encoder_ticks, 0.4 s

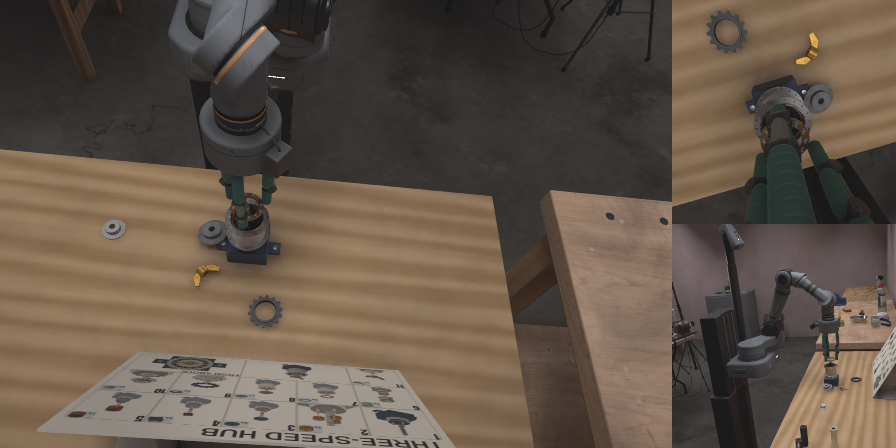R joints -59 67 15 112 -17 62 -52, 450 85 149, -1 -1 -100, 44 -90 0, 50. Torso joints 774. Base. Camera 868 162 795, -52 9 -85, -3 99 12
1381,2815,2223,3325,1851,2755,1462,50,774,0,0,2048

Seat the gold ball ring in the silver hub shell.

1369,2828,2247,3354,1875,2682,1476,47,774,0,0,2048
